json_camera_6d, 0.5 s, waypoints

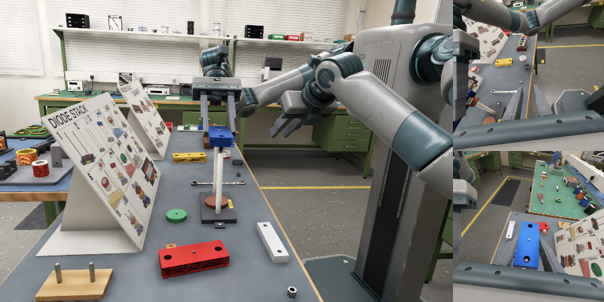R -17 -48 716, 7 84 -54, -99 -1 -13, 53. L 147 -52 807, -29 39 87, 94 -5 33, 29. Camera 365, 5 -96 -29
{"right": {"position": [-0.017, -0.048, 0.716], "rotation": [0.111, -0.549, -0.828, -0.992, -0.006, -0.129], "gripper": 0.053}, "left": {"position": [0.147, -0.052, 0.807], "rotation": [-0.175, -0.918, 0.356, 0.942, -0.050, 0.333], "gripper": 0.029}}

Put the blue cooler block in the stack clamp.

{"right": {"position": [-0.018, -0.036, 0.720], "rotation": [0.111, -0.551, -0.827, -0.992, -0.005, -0.129], "gripper": 0.044}, "left": {"position": [0.148, -0.052, 0.807], "rotation": [-0.175, -0.917, 0.357, 0.941, -0.050, 0.333], "gripper": 0.029}}
